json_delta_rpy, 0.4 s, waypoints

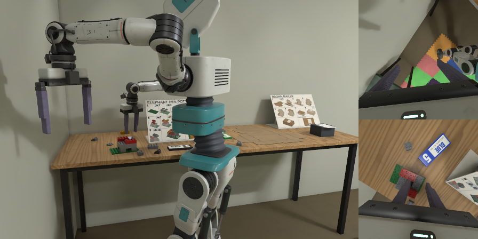R 517 -48 892, 12 -3 -99, -31 -95 -1, 52. L 186 597 1092, 0 0 -100, 0 -100 0, 128. Base. Camera -468 1055 1257, 50 -84 -20, -86 -51 1

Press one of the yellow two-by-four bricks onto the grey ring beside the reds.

{"right": {"position": {"x": -60.1, "y": -54.3, "z": -6.2}, "rotation": {"roll": 0.5, "pitch": 2.7, "yaw": 29.1}}, "left": {"position": {"x": 0.4, "y": 0.3, "z": -0.5}}}
